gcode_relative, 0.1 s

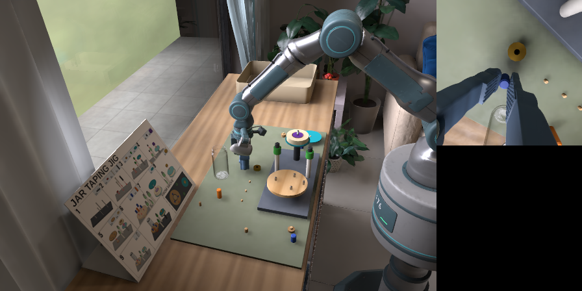R 600 -208 36, 0 0 -100, 1 100 0, 14. Base. Camera 677 841 856, 1 -82 -57, -100 4 -8

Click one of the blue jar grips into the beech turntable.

G91 G1 X-1.4 Y1.9 Z11.5 A0.0 B0.0 C-1.0 S7.1
